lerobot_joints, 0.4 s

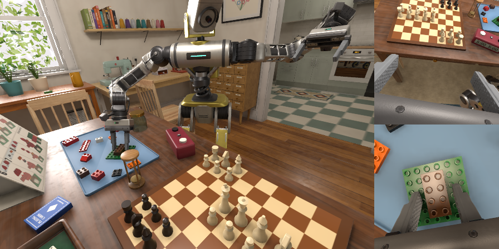R joints 21 58 -33 113 -132 75 31, 446 -297 33, 38 5 -92, 13 -99 0, 46. L joints 102 126 -71 115 -46 80 -45, 266 434 352, 62 -50 -61, -65 -76 -4, 110. Torso joints 360. Base. Camera 986 155 428, -87 -23 -43, -23 97 -6
{"right_j1.pos": 21.0, "right_j2.pos": 57.6, "right_j3.pos": -32.9, "right_j4.pos": 113.3, "right_j5.pos": -132.2, "right_j6.pos": 74.8, "right_j7.pos": 30.7, "right_grip.pos": 42, "left_j1.pos": 101.5, "left_j2.pos": 125.8, "left_j3.pos": -70.6, "left_j4.pos": 115.4, "left_j5.pos": -46.4, "left_j6.pos": 80.4, "left_j7.pos": -45.0, "left_grip.pos": 100, "t1.pos": 359.9, "forward.pos": 0.0, "left.pos": 0.0, "turn_left.pos": 0.0}

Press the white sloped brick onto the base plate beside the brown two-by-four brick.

{"right_j1.pos": 15.9, "right_j2.pos": 72.0, "right_j3.pos": -25.9, "right_j4.pos": 115.2, "right_j5.pos": -115.5, "right_j6.pos": 67.4, "right_j7.pos": 15.9, "right_grip.pos": 42, "left_j1.pos": 101.5, "left_j2.pos": 125.8, "left_j3.pos": -70.7, "left_j4.pos": 115.3, "left_j5.pos": -46.4, "left_j6.pos": 80.4, "left_j7.pos": -45.1, "left_grip.pos": 100, "t1.pos": 359.9, "forward.pos": -0.2, "left.pos": 0.0, "turn_left.pos": 0.0}
